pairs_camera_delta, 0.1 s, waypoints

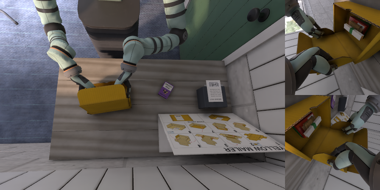R -238 25 587, -22 89 39, 97 24 0, 0, tips 14 36 102, 18 45 104, 4 47 104. L -67 8 602, 33 84 44, 88 -44 18, 0, tips 13 -35 102, 16 -45 103, 3 -48 104. Base. Camera 1500, 7 -20 -98

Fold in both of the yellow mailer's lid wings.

R: position x=+2 y=+0 z=+3 rotation rx=+0.3 ry=-0.3 rz=+0.1 thumb thumb_x=+0 thumb_y=+13 thumb_z=-5 index index_x=-1 index_y=-11 index_z=-5 middle middle_x=-1 middle_y=-2 middle_z=-1 | L: position x=+0 y=+2 z=+1 rotation rx=+0.2 ry=+0.4 rz=-0.4 thumb thumb_x=+4 thumb_y=-15 thumb_z=-7 index index_x=+1 index_y=+10 index_z=-4 middle middle_x=+1 middle_y=+3 middle_z=-1 | base forward=+1 left=+0 turn_left=+0.0
